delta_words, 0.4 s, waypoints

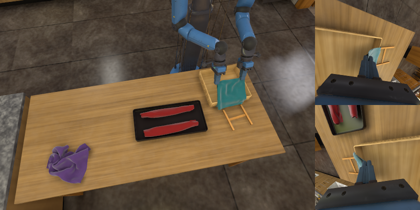R 359 978 640, 8 90 -43, -17 44 88, 2. L 528 979 673, 8 90 -43, 17 -43 -88, 3. Base. Camera 1121, -2 90 44, 100 2 0

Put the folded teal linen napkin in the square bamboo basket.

R left 12 down 71 away 63 tipaway 1 close 2 L left 11 down 72 away 64 tipaway 1 close 3
